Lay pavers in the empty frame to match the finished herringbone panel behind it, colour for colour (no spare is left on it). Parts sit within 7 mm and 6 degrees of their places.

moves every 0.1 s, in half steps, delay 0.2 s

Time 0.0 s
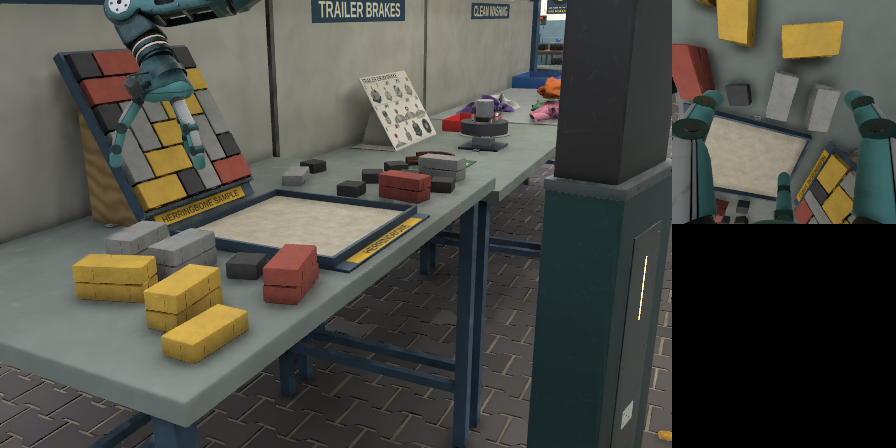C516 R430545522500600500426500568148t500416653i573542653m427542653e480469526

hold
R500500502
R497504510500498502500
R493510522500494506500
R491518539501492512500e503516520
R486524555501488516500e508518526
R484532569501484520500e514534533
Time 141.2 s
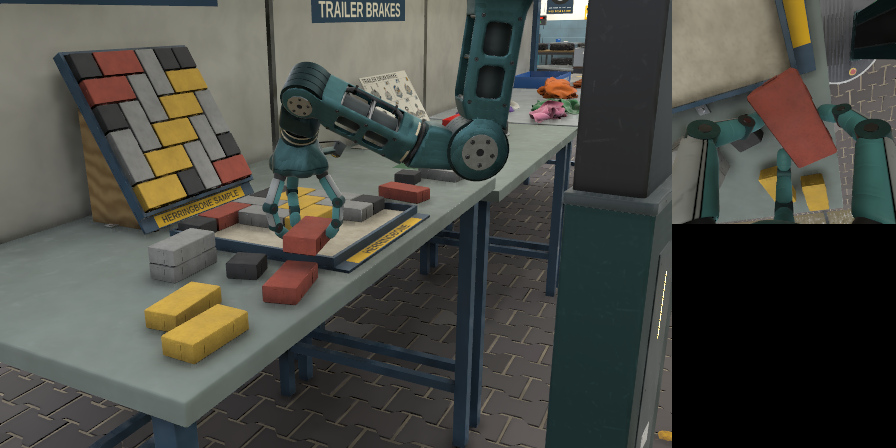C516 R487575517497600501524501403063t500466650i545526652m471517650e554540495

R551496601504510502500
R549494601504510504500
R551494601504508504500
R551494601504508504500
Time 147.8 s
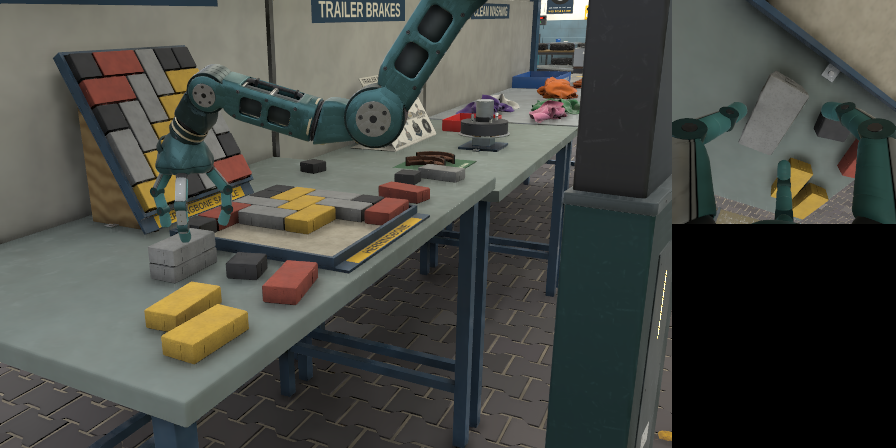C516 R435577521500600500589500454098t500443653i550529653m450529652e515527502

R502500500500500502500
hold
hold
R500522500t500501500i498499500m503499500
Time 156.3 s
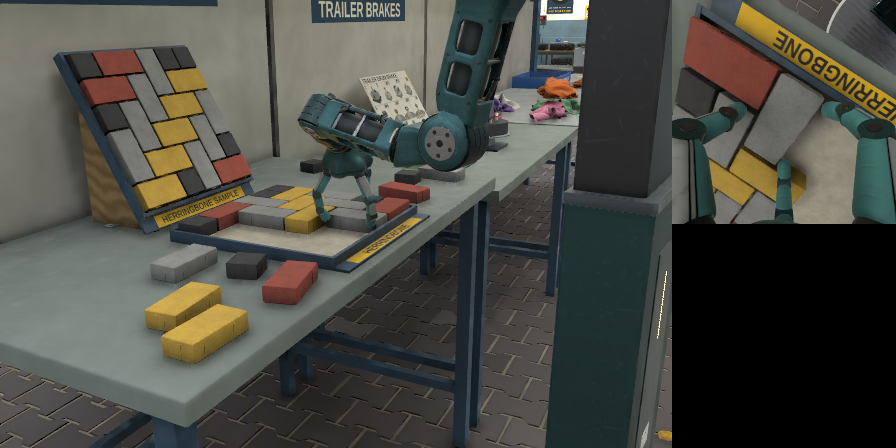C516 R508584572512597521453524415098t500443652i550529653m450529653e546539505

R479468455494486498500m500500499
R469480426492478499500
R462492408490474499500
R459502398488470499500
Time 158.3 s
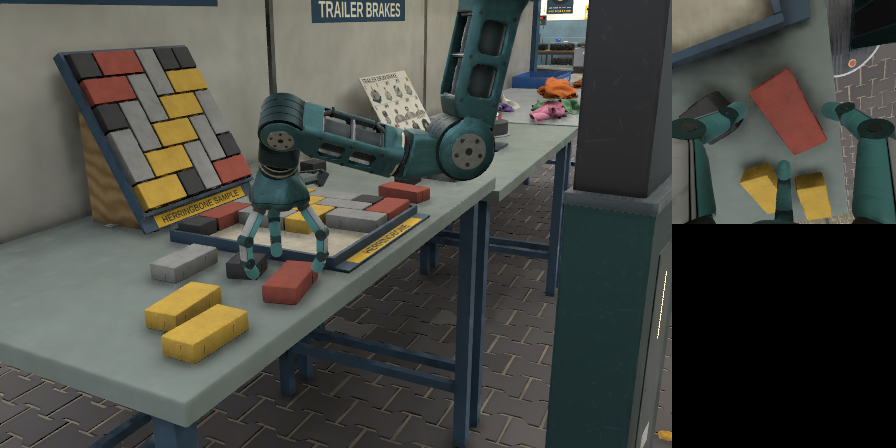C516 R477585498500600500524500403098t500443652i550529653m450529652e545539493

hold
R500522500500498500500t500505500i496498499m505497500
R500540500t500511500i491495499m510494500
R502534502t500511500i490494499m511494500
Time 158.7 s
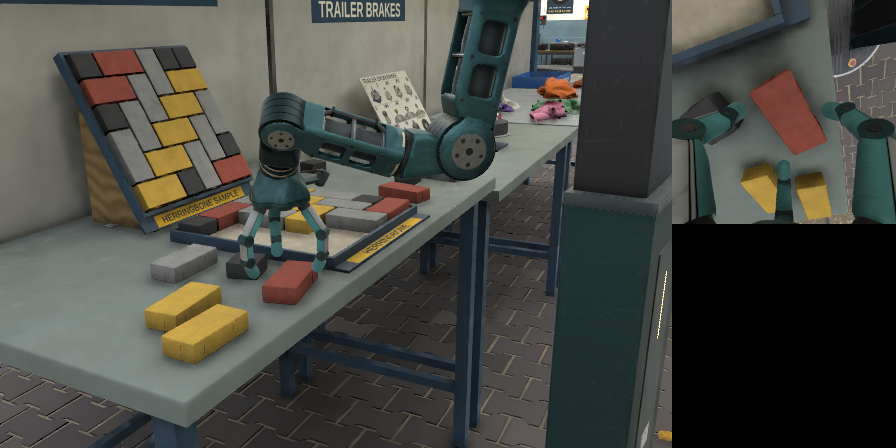C516 R477586498500600500524500403097t500444652i549528653m451528652e546539493

Rt500512500i489494500m511494500
R500502500t500511500i494496500m506496500
Rt500504499i493496499m506497499
Rt500514496i480488495m519489495
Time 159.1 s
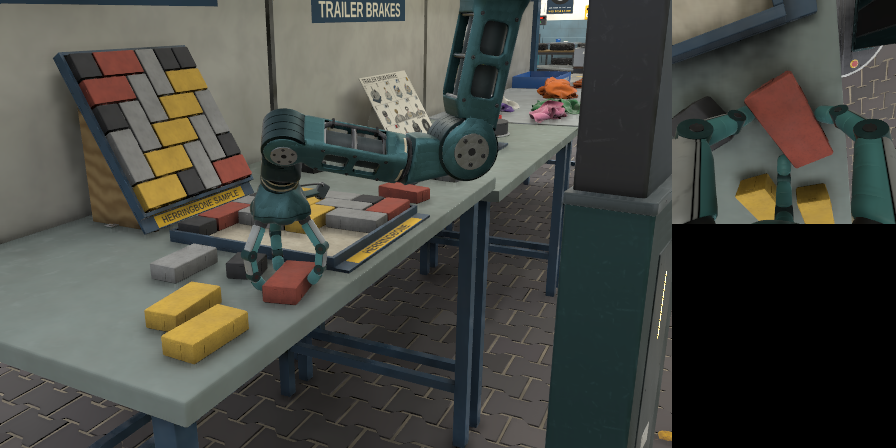C516 R477590498500600500525500403077t500454653i542525652m460523652e546539493

Rt500524493i467481489m531482489
Rt500527492i463479487m533481487
Rt500522493i462478486
Ri462478486
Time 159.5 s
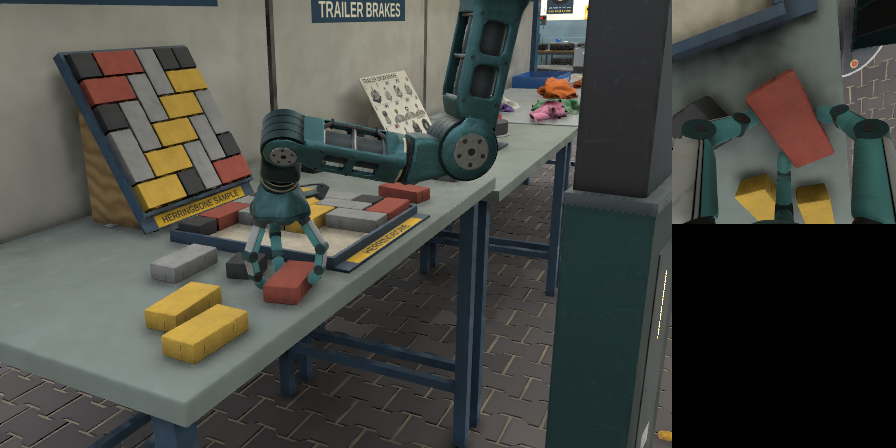C516 R477590498500600500525500403067t500462651i544525652m469518651e546539493

R500498500
R500492500
R500484500m524486489
R500480500
R498478502
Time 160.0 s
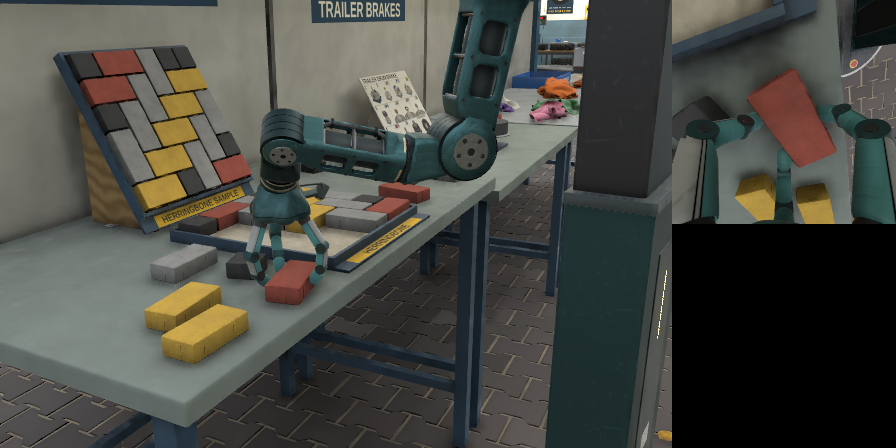C516 R477590498500600500525500403064t500465650i545526652m470517651e546539493

R491466519500502500500
R483456539500504500500
R472452564500506500500
R465458580500508500500
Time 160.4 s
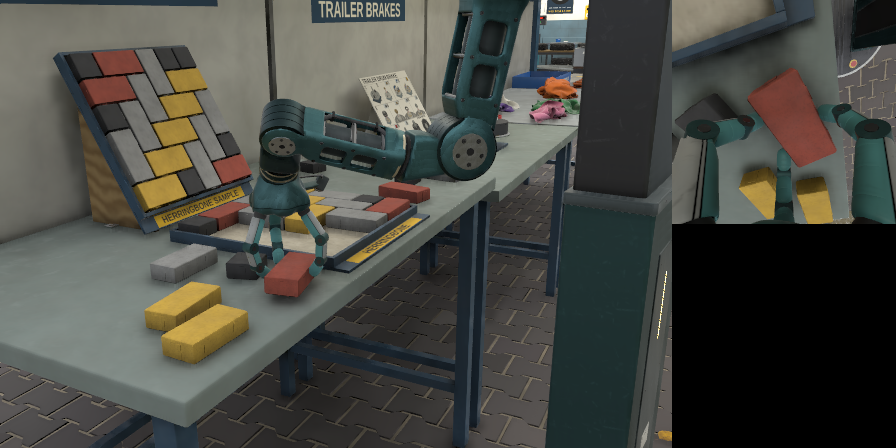C516 R476584501500600500524500403064t500466650i545526652m471517651e544539493

R460472593500510500500
R458488597500510498500
R458496597502510500500
R458496597502510500500
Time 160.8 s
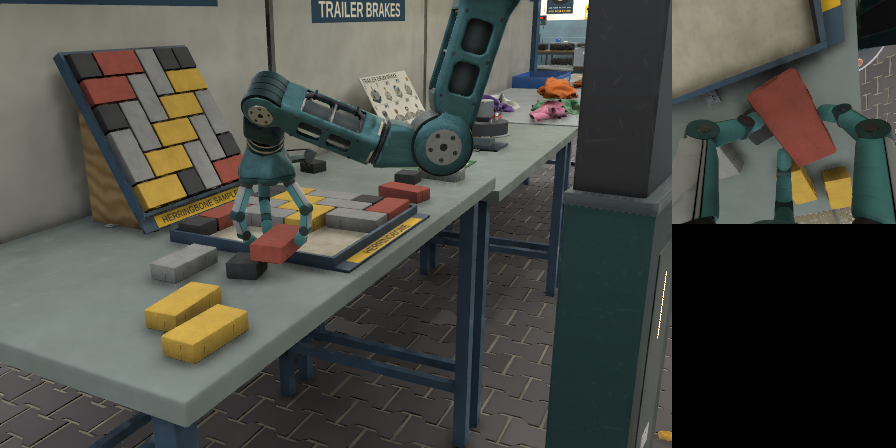C516 R469578517500600499518499402064t500466650i545526652m471517651e535537497

R458496597502510500500
R458492597500510500500
R458490597500510500500
R458488597502510500500
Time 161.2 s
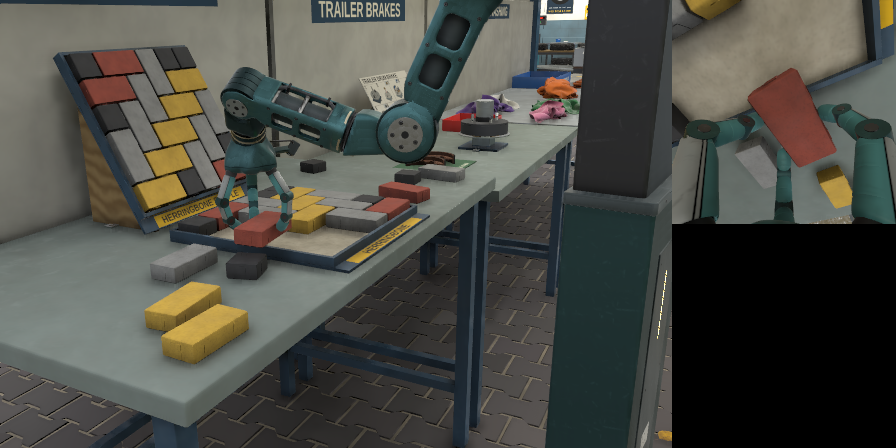C516 R460578537500600500511500401064t500466650i545526652m471517651e523532505

R458488597502510502500
R460492593502510502500
R467504572500508500500
R477514550500506500500
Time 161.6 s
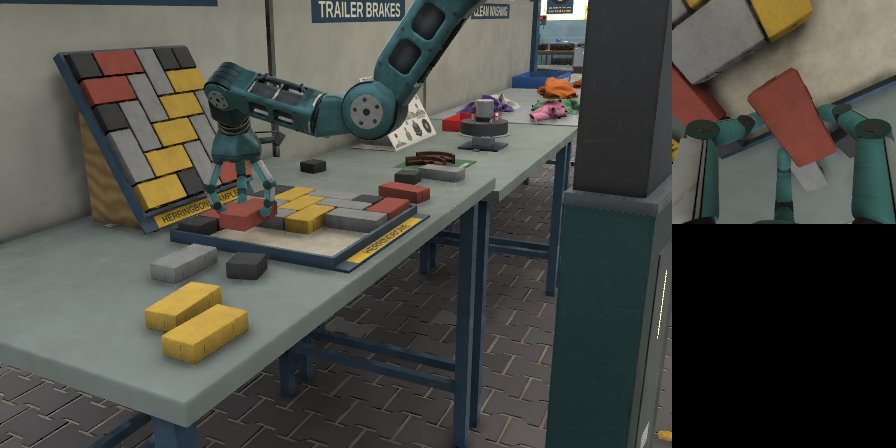C516 R452576558500600500504500400064t500466650i545526652m471517651e512523516

R489512523
hold
hold
hold
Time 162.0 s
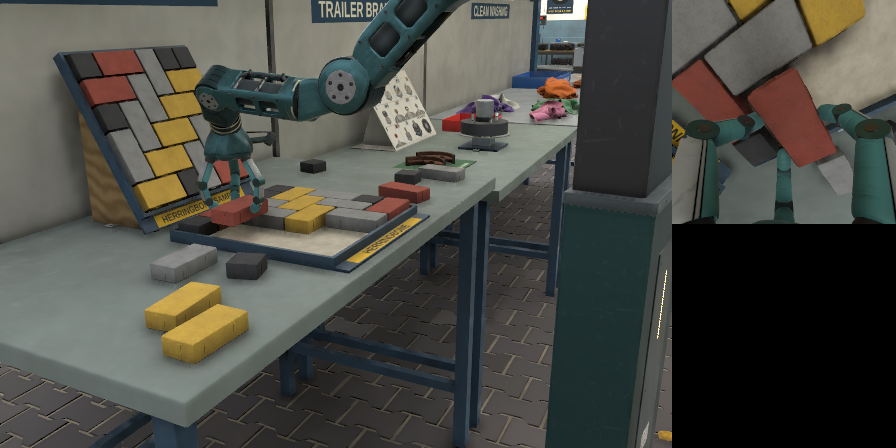C516 R448579567500600499501499400064t500466650i545526652m471517651e507518520

hold
hold
R500514500500500498500
R500532498498500496500
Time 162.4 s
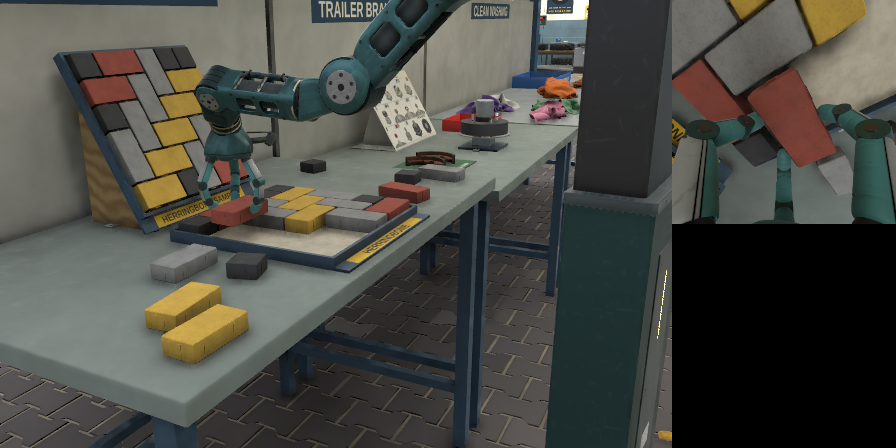C516 R448579566500600500501500400064t500466650i545526652m471517651e507518520

R500538498
R498528500
R500520500
R500512500
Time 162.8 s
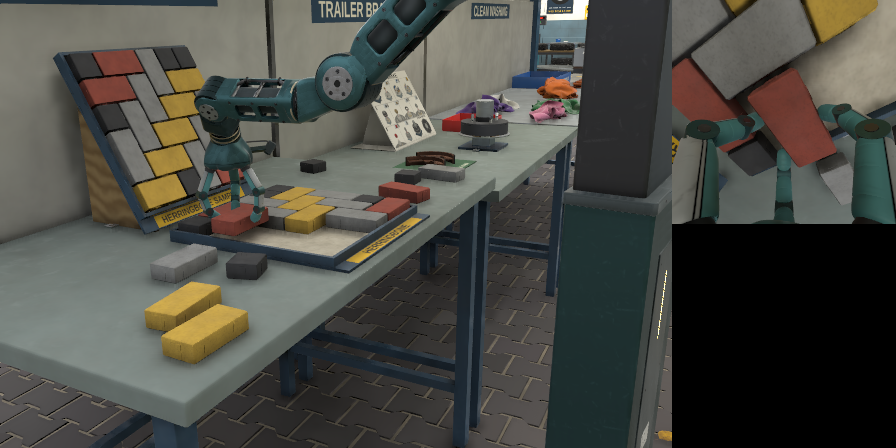C516 R447585566502600499501499400064t500466650i545526652m471517651e505516521

hold
hold
hold
hold
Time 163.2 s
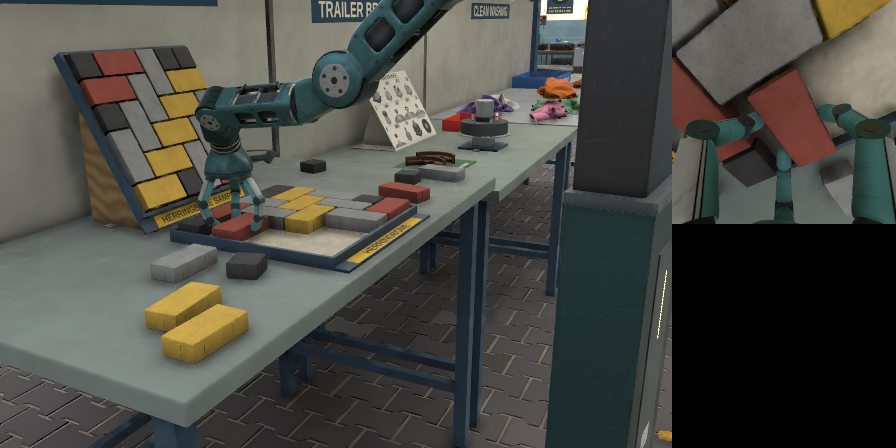C516 R447588566502600499501499400064t500466650i545526652m471517651e505515521

R502502500t500515495i461477486
Rt500506498i470483492m514492495
R500500500t500490502i489494499m495503501
R500496500502500504500t500479502i503502500m481511502
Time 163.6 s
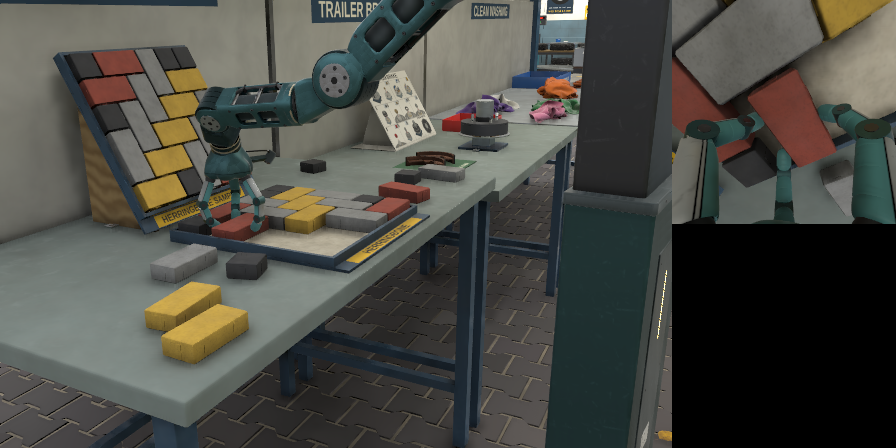C516 R447588566501600499501499400064t500466650i545526652m471517651e505515521

R502492498509500513500t500477502i505503500m479512501
R504486496514500523500t500480500m480512500
R504484498516500529500t500493500i504502500m492505500
R500484500516500527500t500500501i501501500m499501500
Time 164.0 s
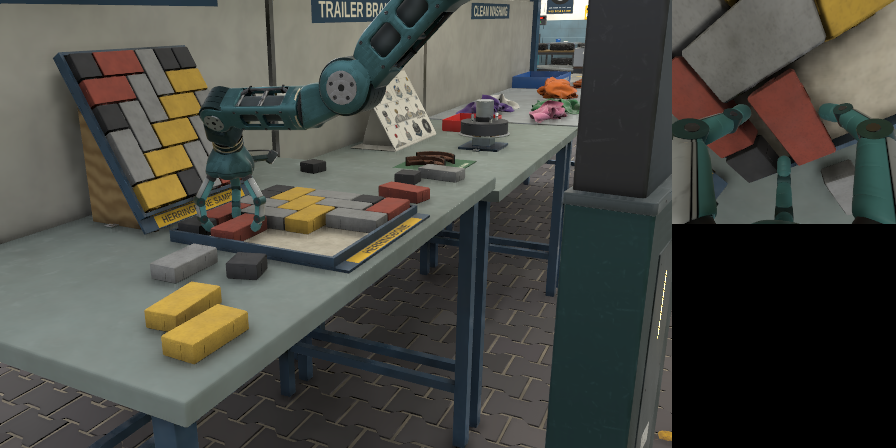C516 R447587566493600504501504400097t500442652i549528652m451528652e511521518

R494492504509500517500t500503500
R485498509t500502500
R479502513500500500500
R477500514i498499500
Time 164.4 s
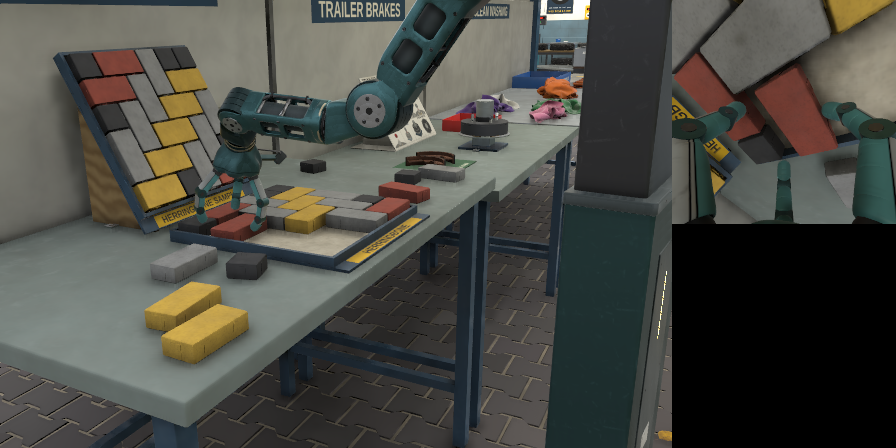C516 R446584567480597511500511401100t500442652i552530652m450529652e517526515

R479500513i495497501
R483500511i493496501
R486500507
R492500505i492495501
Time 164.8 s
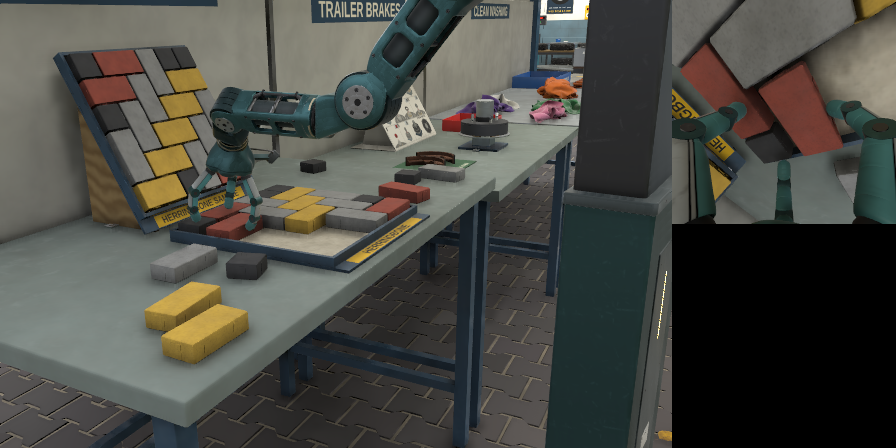C516 R442584569481597511500511401102t500443652i554531652m450529652e512523517

R494500502
Ri492495500
hold
hold
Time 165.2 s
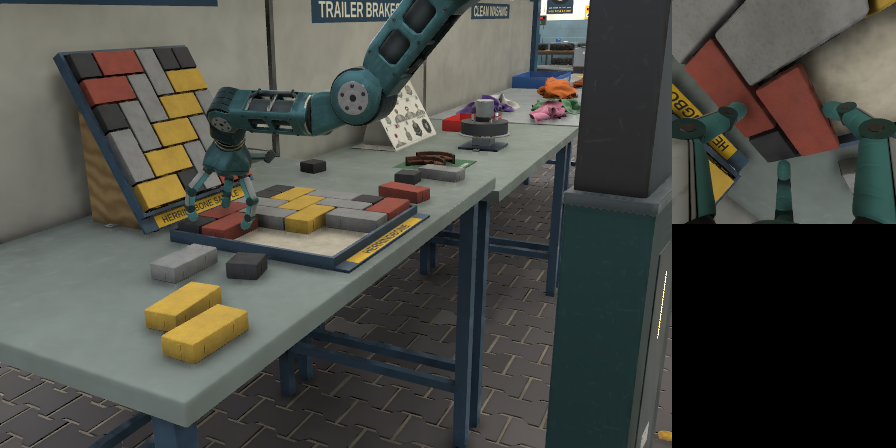C516 R441584570480597511500511401099t500443652i550529653m450529652e511522518

hold
R504494498
R508488497
R506480498
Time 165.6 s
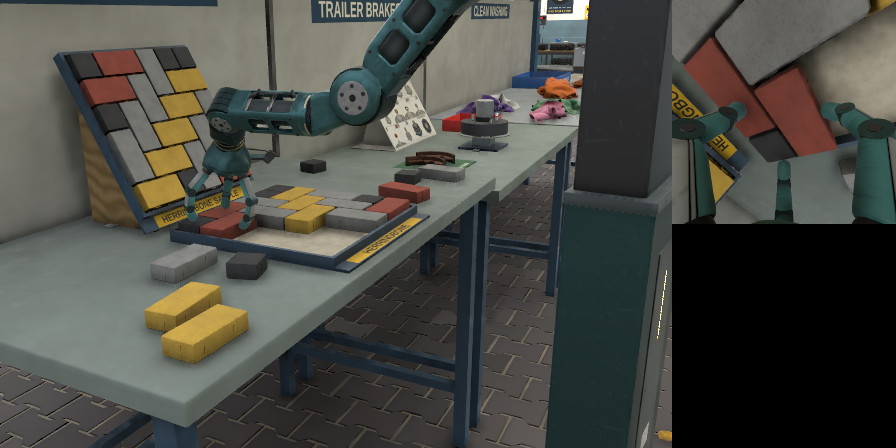C516 R441584570480597511500511401098t500442652i548528652m450529652e512522518

R502474496500498500500i499499500
R499472484502490498500i503502500
R496474470502482494500i504503500
R493482456501474490500
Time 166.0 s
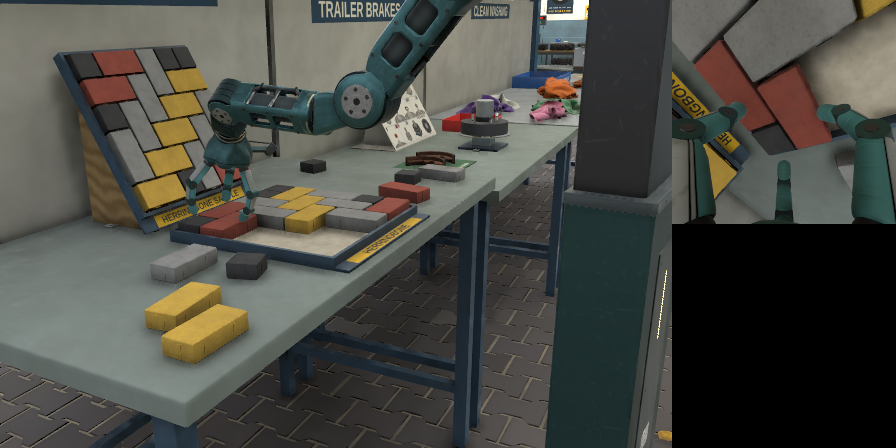C516 R442579568480597511502512401095t500442652i545526652m450529652e513524516

R490492447501466490500
R490502443501464490500
R492504442501464490500
R490504443501464490500
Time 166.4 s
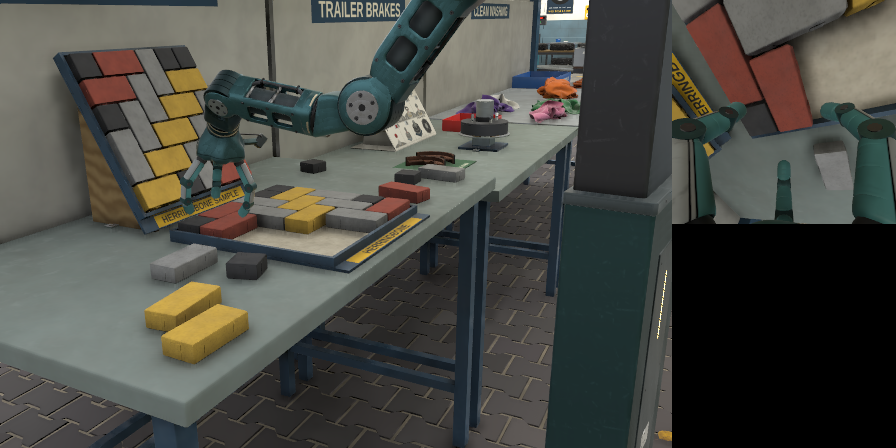C516 R440577558485598509525512404098t500442652i549528652m450529652e515526512

R492506440499462490500
R490506443499464492500
R490504443499464492500
R490504443499464492500
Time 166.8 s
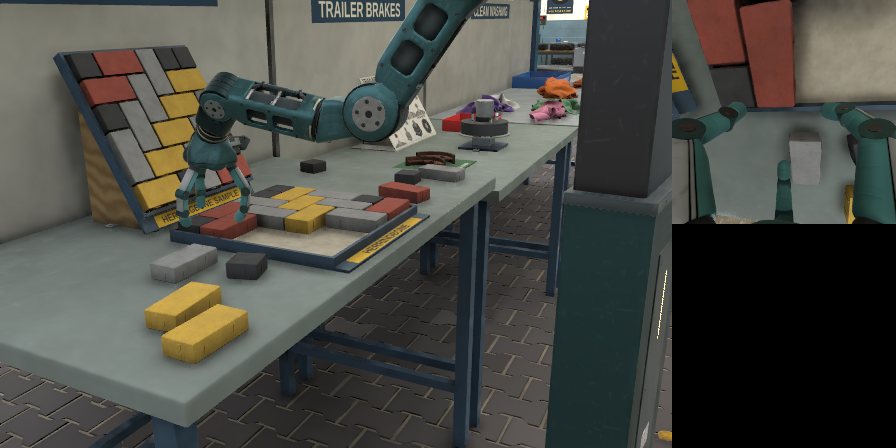C516 R439578546490599506549510414098t500442652i549528652m450529652e516528508

R492506442497462492500
R492506442497462492500
R490506443497464492500
R488510443497464492500
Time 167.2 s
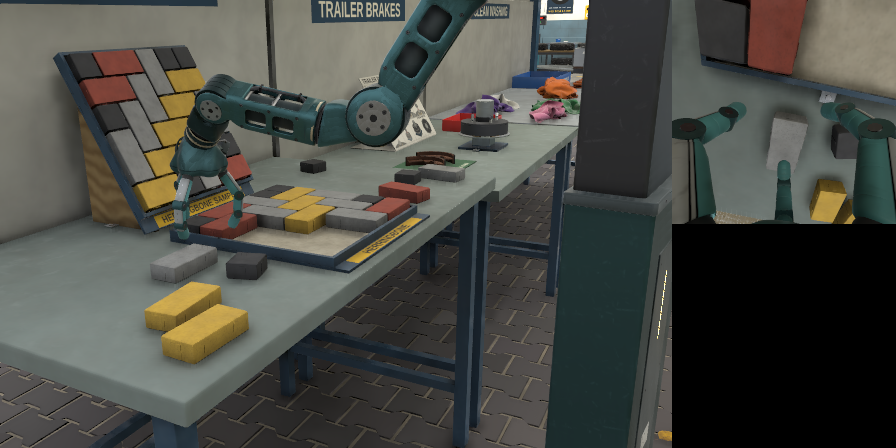C516 R437579534494600503571506430098t500442652i549528652m450529652e517528505

R490516445495464492500
R493522454496470494500
R496524468498480496500
R497516484498490498500
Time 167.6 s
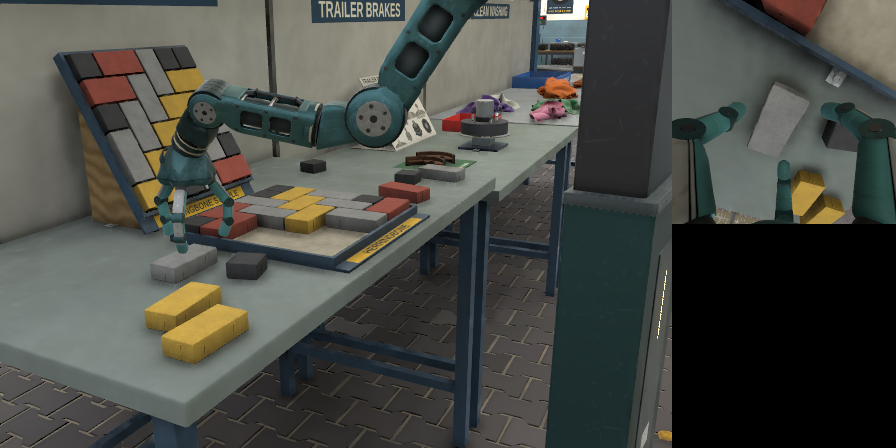C516 R435582523499600501586501449098t500442652i549528652m450529652e516528503

R500508494
hold
hold
R500522502t500503500i497499500m503498500
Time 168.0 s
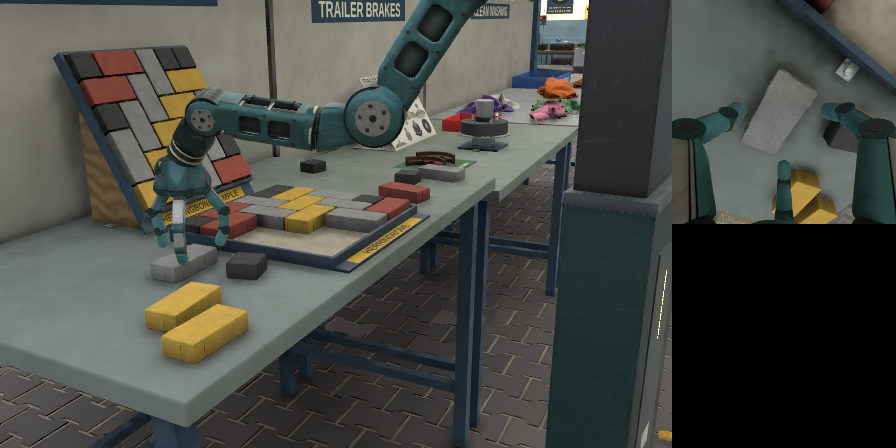C516 R435585521500600500588500453098t500442652i549528652m450529652e515528502

R500540502t500509500i493496500m508496500
R502534500500502500500t500512500i490494500m511494500
R500514500t500512500i490494500m511494500
Rt500499500i490494500m510494500
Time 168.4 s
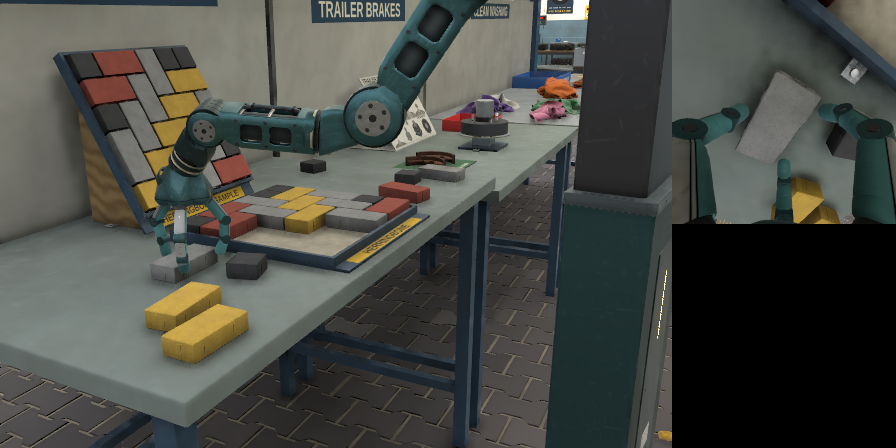C516 R435590521500600500588500452084t500450652i544525652m456525652e515528502

Rt500501500i499500500m503498500
Rt500512498i488493497m513493497
Rt500525494i477486492m523486492
Rt500533491i468481487m532481487
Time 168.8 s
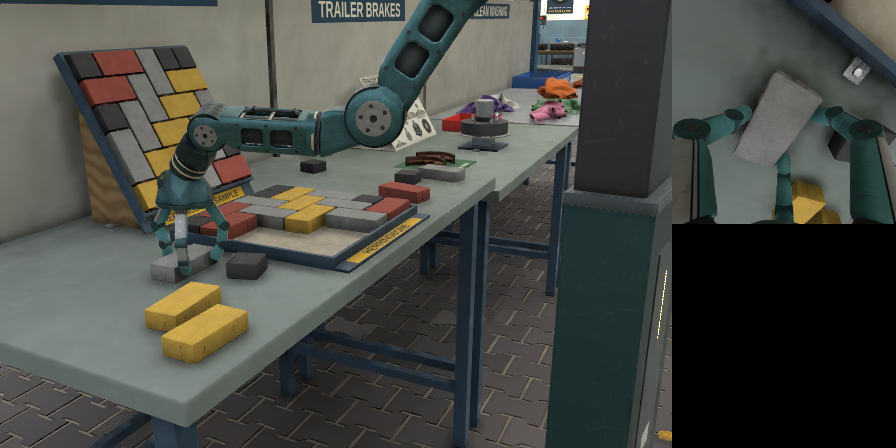C516 R435590521500600500588500452075t500450652i538522652m462522652e515528502

Ri471482488m529482488
Rt500531492i474483489m524485490
R500498500i478485490m520486491
R498492500i478484491m520485492
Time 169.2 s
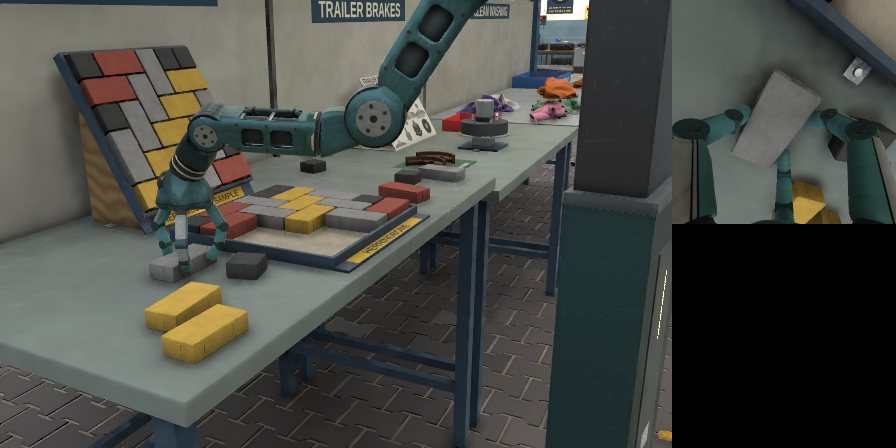C516 R435590521500600500588500452066t500449652i532518651m469518651e516528502

R498484500i479483491m520485492
R498478502i479483491m519484492
R500476502i480482490m519484491
R507468508500510502500i480482490m518483491
R513462513500522502500i481481490m518482491
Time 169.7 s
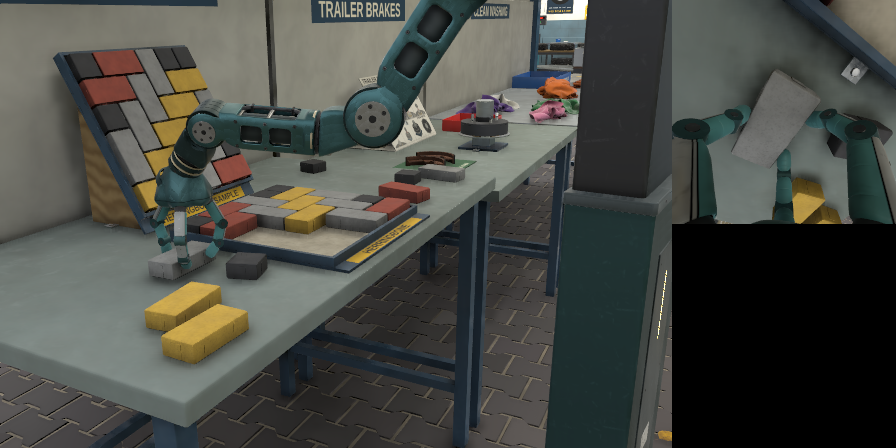C516 R435588521500600500588499452065t500449652i531518651m469518651e515528502

R519462521500532500500i481480490m518482491
R524468527500536500500i482480491m517481492
R526476528502538500500i482480491m517481492
R526486528502540500500i483480491m516481492
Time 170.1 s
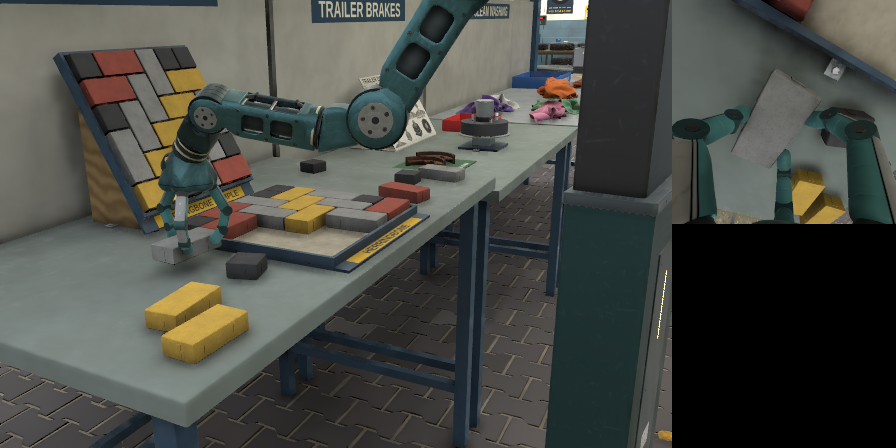C516 R438581524500600499579500438065t500449652i531518651m469518651e517529503

R526492526500540500500i483479491m516481492
R526494528500540500500i483479491m515481492
R526494528500540500500t500533492i484479491m515481492
R524492528502540500500i484479491m514480492
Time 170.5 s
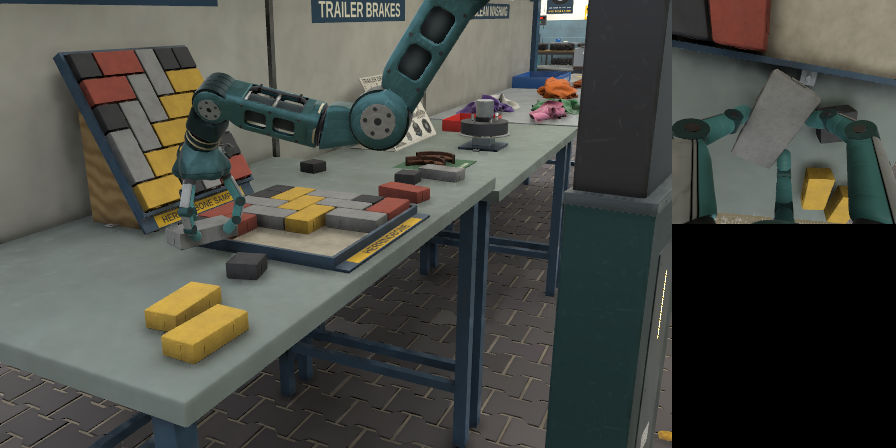C516 R443579530500600500558500419065t500449652i531518651m469518651e518529503

R526488526502540500500i485478491m514480492
R526484526500538500500i485478491m513480492
R526482528500538500500i486478492m513480493
R526486528500540498500i486478492m512480493
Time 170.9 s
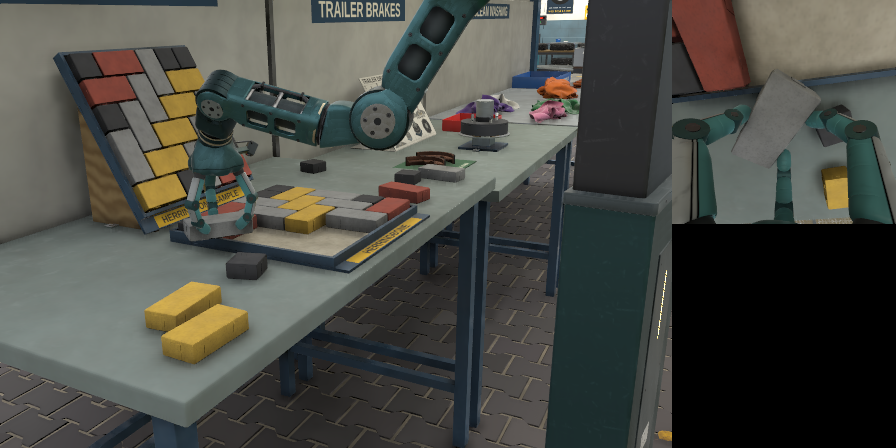C516 R448578536499600500533500406065t500449652i531518651m469518651e518529505

R524490528500540498500i487477492m512479493
R524494528500540500500i487477492m511479493
R526496528502540500500i487477492m511479493
R526496526502540500500i488477492m510479493
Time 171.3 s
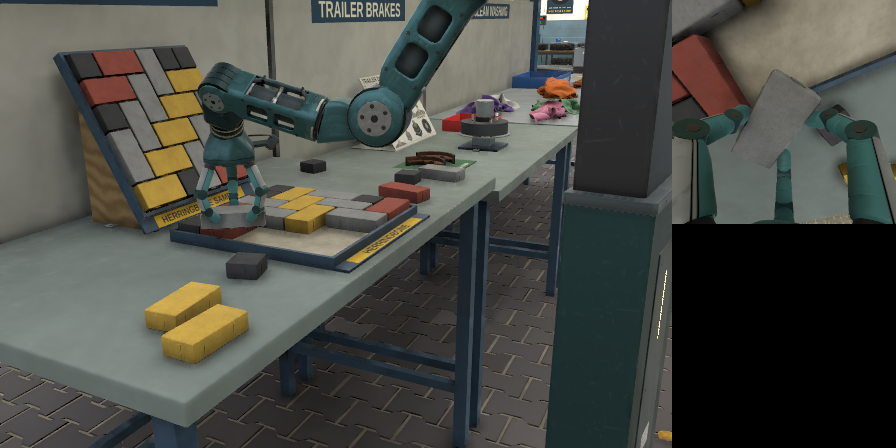C516 R453576542500600500505500400066t500449652i531518651m469518651e517528507

R526496526500538500500i488477492m510478493
R526498526500538500500i488477492m510478493
R526500528500540498500i488477492m510478493
R524502527502538498500i488477492m510478493
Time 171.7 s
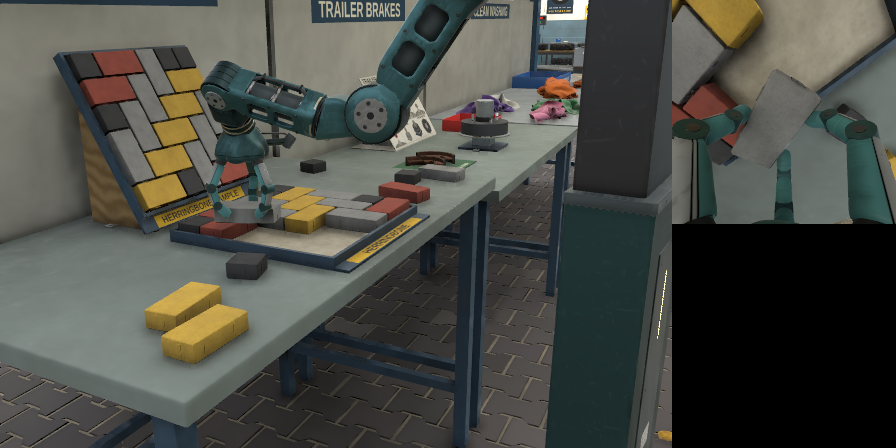C516 R458576547499600500477500403066t500449652i531518651m469518651e516527510

R520508523502532498500i488477492m509478493
R515514515500522500500i488477492m509478493
R509510507500512500500i488477492m509478493
Ri488477492m509478493
